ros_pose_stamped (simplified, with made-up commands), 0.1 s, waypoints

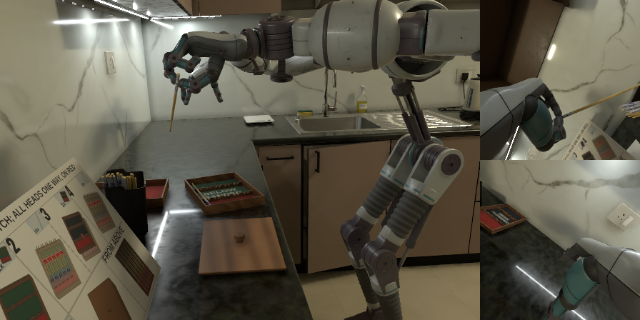R 676 -332 1066, 0 0 -100, 100 0 0, 119, tips 21 -14 152, 30 130 154, 6 130 155. L 798 496 1210, 65 42 -64, -76 30 -58, 0, tips 24 -48 133, 28 -68 136, 9 -55 80. Base. Camera 814 1361 1284, -16 -95 -28, -98 18 -4
right_pose: {position: {x: 0.6761, y: -0.3316, z: 1.0663}, orientation: {x: 0.707, y: 0.707, z: 0.000, w: 0.000}}
right_gripper: {position: 0.1190}
right_thumb: {thumb_x: 0.0213, thumb_y: -0.0136, thumb_z: 0.1519}
right_index: {index_x: 0.0300, index_y: 0.1296, index_z: 0.1536}
right_middle: {middle_x: 0.0057, middle_y: 0.1303, middle_z: 0.1545}
left_pose: {position: {x: 0.7978, y: 0.4956, z: 1.2096}, orientation: {x: -0.590, y: 0.685, z: -0.057, w: 0.423}}
left_gripper: {position: 0.0000}
left_thumb: {thumb_x: 0.0244, thumb_y: -0.0479, thumb_z: 0.1332}
left_index: {index_x: 0.0276, index_y: -0.0682, index_z: 0.1357}
left_middle: {middle_x: 0.0089, middle_y: -0.0554, middle_z: 0.0803}
base: {forward: 0.0000, left: 0.0000, turn_left: 0.000}

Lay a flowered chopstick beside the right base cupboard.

right_pose: {position: {x: 0.6762, y: -0.3316, z: 1.0661}, orientation: {x: 0.707, y: 0.707, z: 0.000, w: 0.000}}
left_pose: {position: {x: 0.7463, y: 0.4325, z: 1.2148}, orientation: {x: -0.618, y: 0.695, z: -0.086, w: 0.358}}
left_thumb: {thumb_x: 0.0246, thumb_y: -0.0498, thumb_z: 0.1315}
left_index: {index_x: 0.0283, index_y: -0.0644, index_z: 0.1337}
base: {forward: 0.0002, left: 0.0004, turn_left: 0.001}
